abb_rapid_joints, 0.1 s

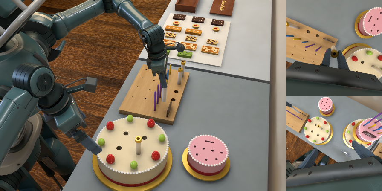R joints 125 73 -78 130 -64 96 -147, 327 -236 1250, 36 21 -91, 51 -86 0, 110. L joints 102 48 -100 104 -93 79 -127, 505 211 1059, 23 -1 -97, -5 -100 0, 21. Torso joints 455. Base. Camera 504 -745 1822, -6 75 -66, 100 9 0
T_ROB_R: MoveAbsJ [124.9,72.6,-77.7,129.8,-64.4,95.7,-146.6], vmax, fine, tool0;
T_ROB_R: g_MoveTo 110.0;
T_ROB_L: MoveAbsJ [102.4,48.0,-100.3,103.7,-92.9,79.1,-126.7], vmax, fine, tool0;
T_ROB_L: g_MoveTo 20.9;
Set_torso [454.7];
Set_base [0.0,0.0,0.0];

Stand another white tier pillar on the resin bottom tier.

T_ROB_R: MoveAbsJ [124.9,72.7,-77.7,129.8,-64.4,95.7,-146.7], vmax, fine, tool0;
T_ROB_L: MoveAbsJ [104.0,42.2,-98.6,106.1,-91.1,81.2,-121.7], vmax, fine, tool0;
T_ROB_L: g_MoveTo 16.1;
